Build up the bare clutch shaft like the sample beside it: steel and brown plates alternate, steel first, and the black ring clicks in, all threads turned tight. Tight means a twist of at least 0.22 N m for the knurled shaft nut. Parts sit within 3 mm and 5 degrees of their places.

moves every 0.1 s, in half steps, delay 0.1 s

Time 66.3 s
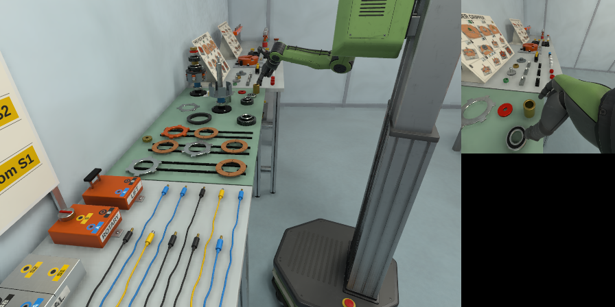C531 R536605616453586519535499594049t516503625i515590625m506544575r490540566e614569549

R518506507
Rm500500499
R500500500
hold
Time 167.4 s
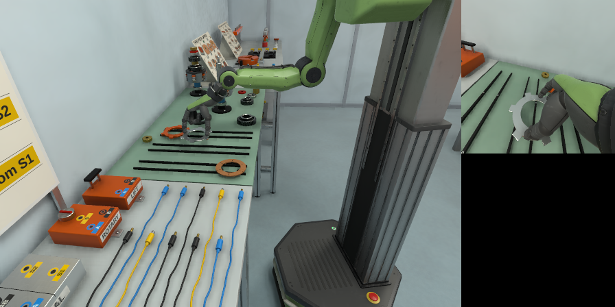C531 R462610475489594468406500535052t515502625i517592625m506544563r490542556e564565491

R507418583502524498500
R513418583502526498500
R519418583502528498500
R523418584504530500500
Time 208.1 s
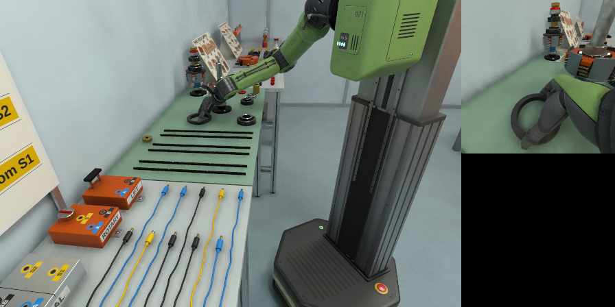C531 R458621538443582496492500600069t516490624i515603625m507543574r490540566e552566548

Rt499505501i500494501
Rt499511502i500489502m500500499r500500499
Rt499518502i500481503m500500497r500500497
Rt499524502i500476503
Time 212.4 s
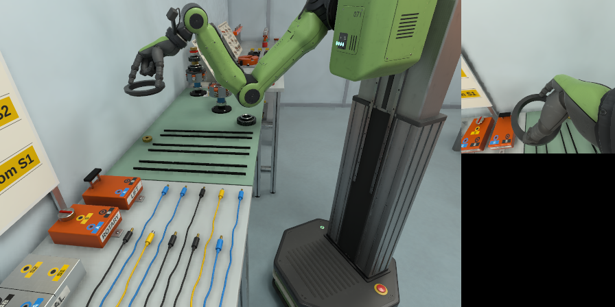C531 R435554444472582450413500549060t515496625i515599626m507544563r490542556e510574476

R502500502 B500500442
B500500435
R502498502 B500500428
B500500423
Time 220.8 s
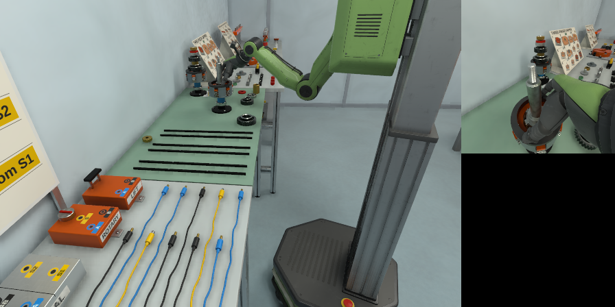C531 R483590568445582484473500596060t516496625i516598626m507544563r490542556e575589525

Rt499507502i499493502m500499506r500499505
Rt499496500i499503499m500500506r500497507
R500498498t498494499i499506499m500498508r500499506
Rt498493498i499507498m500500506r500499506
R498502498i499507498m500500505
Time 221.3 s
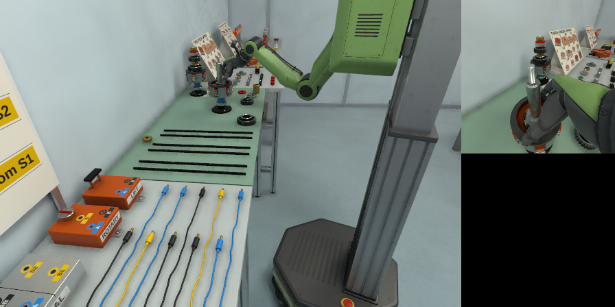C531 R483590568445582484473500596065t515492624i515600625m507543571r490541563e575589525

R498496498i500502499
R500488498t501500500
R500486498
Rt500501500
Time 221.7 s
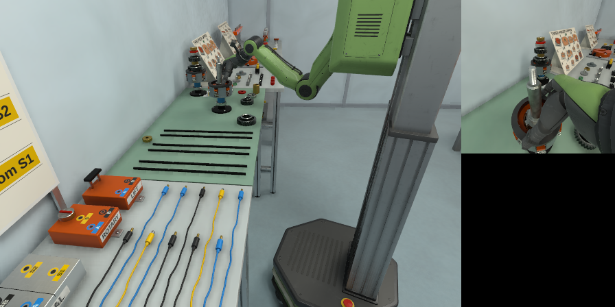C531 R483589568445582484473500596068t515490623i515600625m507544574r490540566e575589525

R500498500
Ri500504499
hold
R508486503500502500500
R520468505500504500500
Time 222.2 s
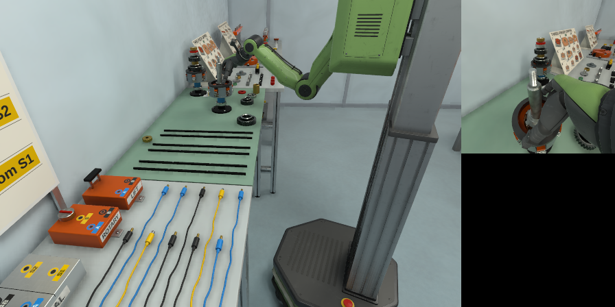C531 R483588567445582484472500596068t515490623i515602625m507544574r490540566e574589526

R537452510502510500500
R553448513502514500500t500502501i500498501
R569462524502518498500t500514501i500490501
R576484537502522496500t500515501i500488501
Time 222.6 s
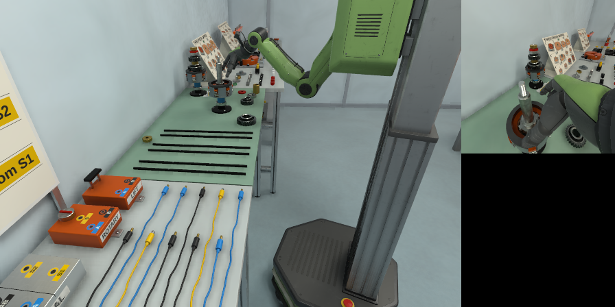C531 R490580570444582488478499598068t515491624i515603625m507544574r490540566e577588530

R581506551502524494500t500512500i500488500
R580520559505526492500t500509499i500490499
R580528563505526490500t500504500i500489500
R578528565505528492500t500506500i500495500
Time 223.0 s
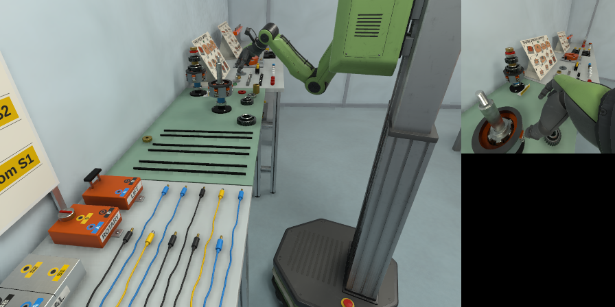C531 R506580579446584499495498600045t515506625i515588625m507544574r490540566e589587538

R576528567505528492500t500505500i500495500
R574530571505528492500t500504500
R571532573504530494500t500499500i500499500
R567532575502530496500t500505500i500493500m500500499r500500499
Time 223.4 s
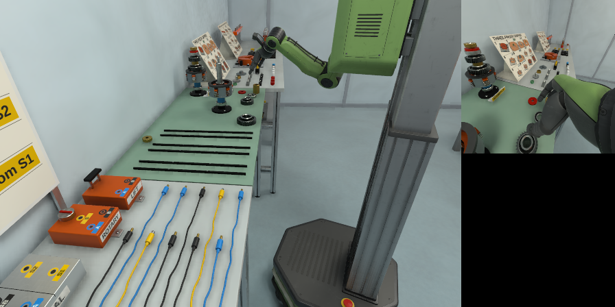C531 R522586593452587512514495599035t515512624i515580625m507544574r490540566e604584547

R563536578502530496500t500499500i500499500m499500500r500500501
R559540580500530498500t500508499i500492499m500500499r500500499
R553548578498530500500t500499500i500503500m500500501r500500501
R543554573494530500500
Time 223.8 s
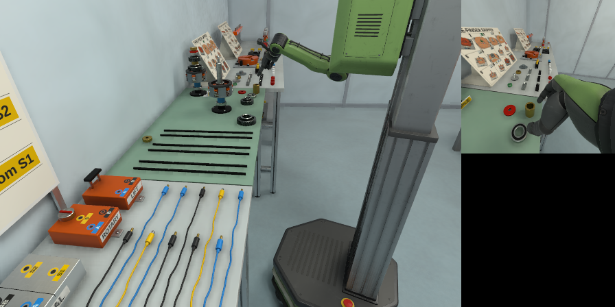C531 R534592607456587521532493594032t515514624i515577625m506544574r490540566e614578553

R528550560494522500500t500497500
R509542541496512502500
R501526522498504502500
hold
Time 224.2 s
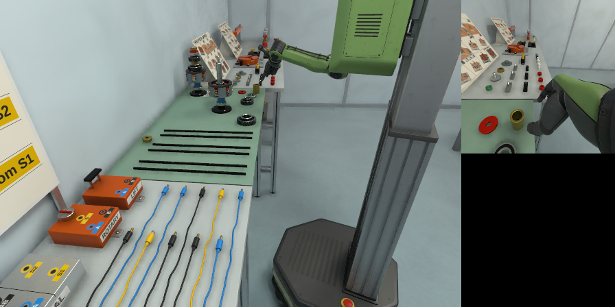C531 R541603621460588525548497588033t515514624i515579625m506544575r490540566e614577554

hold
hold
R482514507498492500500
R461530516498484500500
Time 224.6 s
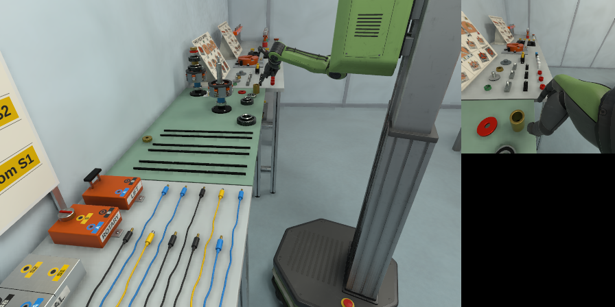C531 R541605623460588525549498587033t515514624i515579625m506544575r490540566e613577554

R451542519498482502500
R455544517498482502500
R469538510498488502500
R484526505500492502500
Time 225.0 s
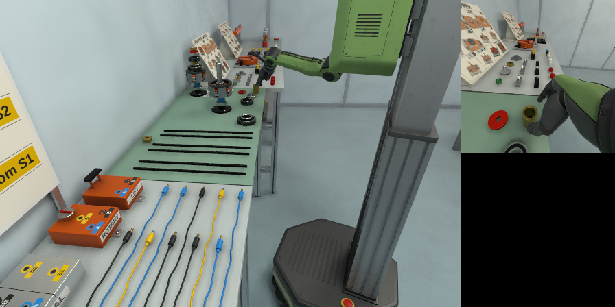C531 R534612626457588519540499591033t515514624i515579625m506544575r490540566e606579552

R494514502
hold
hold
hold
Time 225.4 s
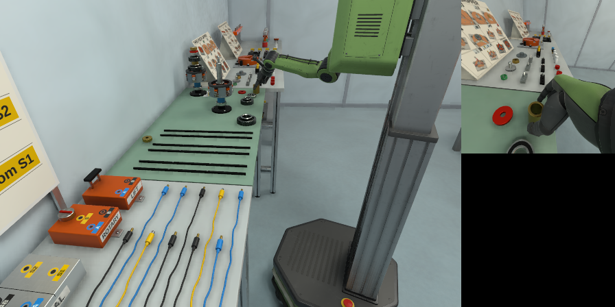C531 R530617627456588517535500593033t515514624i515579625m506544575r490540566e604580552

Rt500510500i500492500
Rt500513500i500488500
Rt500512500i500488500
Rt500510500i500488500
Rt500502499i500496499m500500499r500500499
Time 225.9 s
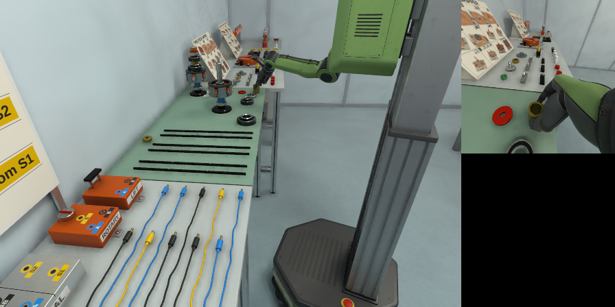C531 R530617627456588517536500593020t515523624i515571626m506544575r490540566e604580552

Rt501510497i502488496m500500497r500500497
Rt502519494i503480493
Rt502521494i503480494m500500497r500500497
Rt502522494i503480494m500500497r500500497
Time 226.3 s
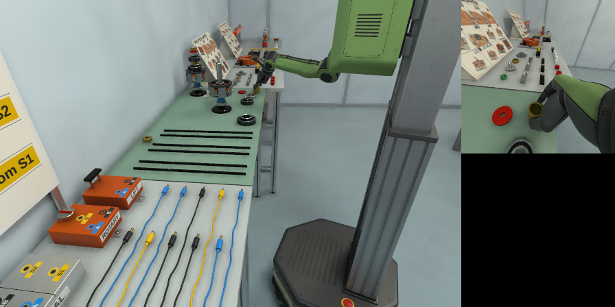C531 R530617627456588517536500593019t515523624i515569625m507544572r490540564e604580552

Rm500500497r500500497
Rm500500497r500500497
Rm500500497r500500497
hold
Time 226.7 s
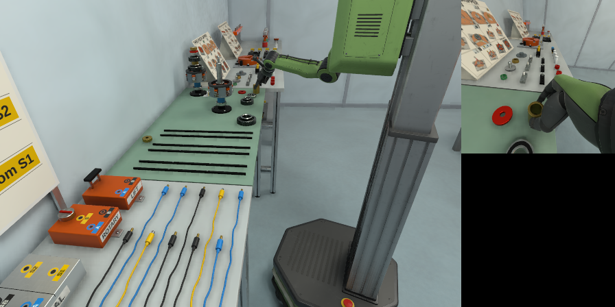C531 R530617627456588517536500593018t515524624i516569625m507544568r490540560e604580552

R498488498m500500497r500501497
R492468497500502500500
R479444491502500502500m500500497
R459424479502496504500r500501499
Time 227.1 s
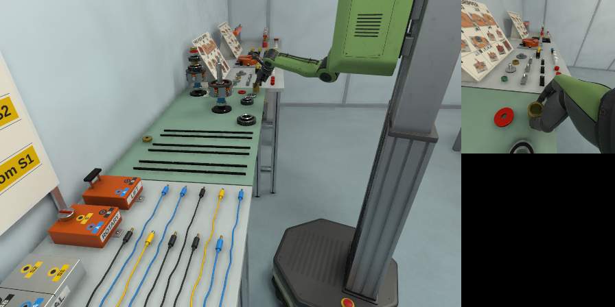C531 R529613626456588517536500593018t514524624i516569625m507544565r490541557e603579552

R444416468504492506500
R438414462503488508500m500501499r500501499
R439414458503486508500
R441414456502486506500
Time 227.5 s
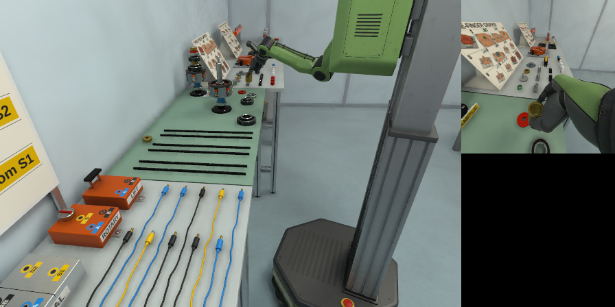C531 R518596620451585516530499595019t514524624i516569625m507545563r490542556e597578553

R443414454502486506500
R445414450504484506500
R449414447504482506500
R452414443504482506500t504521494r500501500
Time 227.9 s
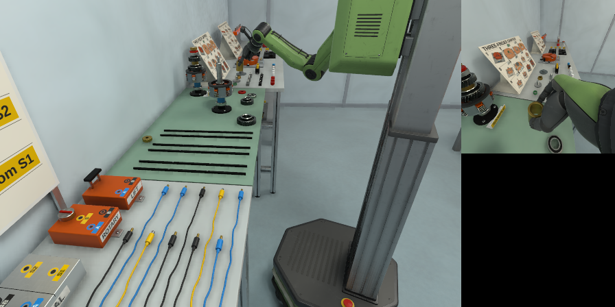C531 R507578611446583513520498598019t514524624i516569625m507545563r490542556e588577552

R454416441504482506500
R458416437504480504500
R458420431504478502500
R459422425504476500500
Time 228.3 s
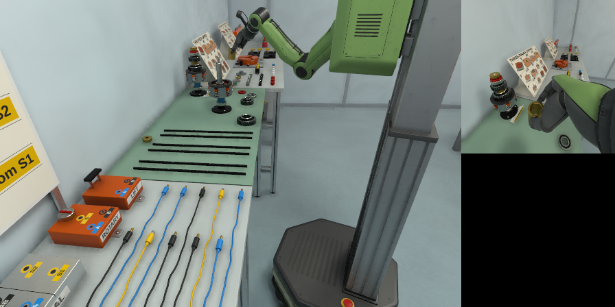C531 R499563600442581508509497600019t515524624i516569625m507545563r490543556e577575550

R459434421502472498500
R457444415501468492500
R457466415499466488500
R459486419497466484500
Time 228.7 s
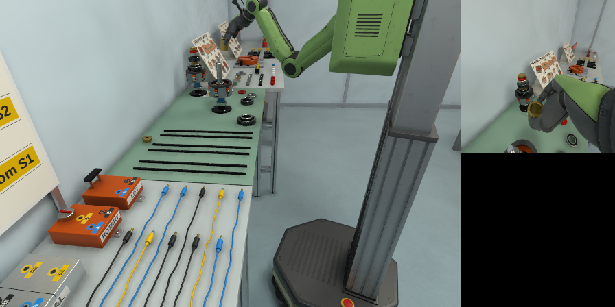C531 R491550584443582498489495599019t515524624i516569625m507545563r490543556e564571545

R464502432495472484500
R473506450497478488500
R484506469499486492500
hold
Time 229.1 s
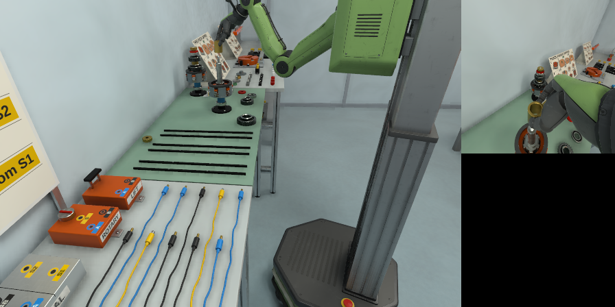C531 R483550569454588485468499595019t516524624i516569625m507545563r490543556e554568538

hold
R500498498
hold
hold
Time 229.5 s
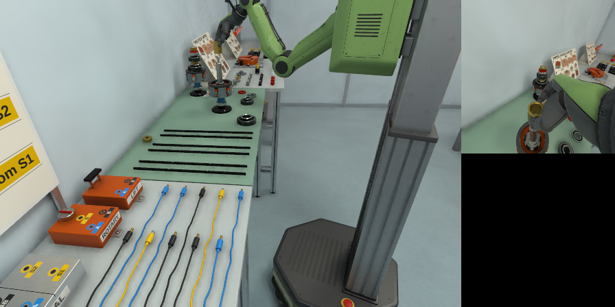C531 R483550568455588484467500594019t516524624i516569625m507545563r490543556e553568537

R500516498
R498534496500500500500
R500540496
R500534498
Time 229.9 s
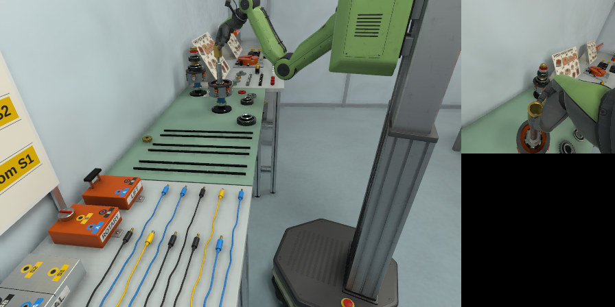C531 R483554568455588484466500594019t516524624i516569625m507545563r490543556e554570536

R500530500500500500500
R500526500
R500526498
R500530498
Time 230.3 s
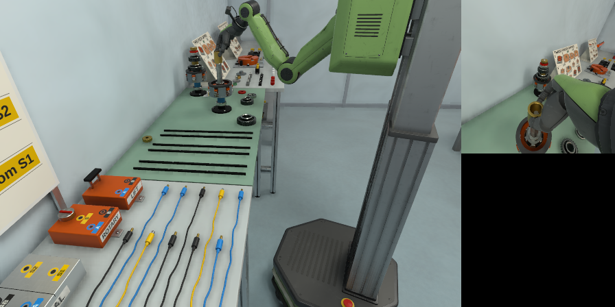C531 R483561568455588484466500594019t516524624i516569625m507545563r490543556e557574534

R500544498
R500560500
R500566500
R500564500
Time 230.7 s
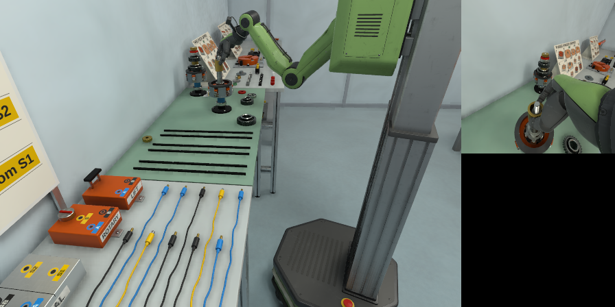C531 R483571568455588484466500594019t515524624i516569625m507545563r490543556e562579532

R500548498
R500534498500498500500
R500522498
R500518498t502516496i501484496
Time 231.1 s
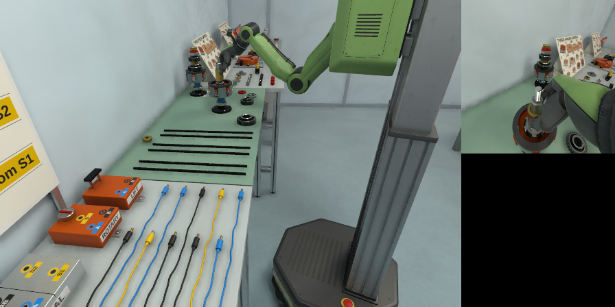C531 R483580568456588483465500594019t515524624i516569625m507545563r490543556e567583529

R500510500t500505499i500495499
R500504500t500499500i500501500
R500502500500500500500t500498500i501502500
Rt500497500i501503500
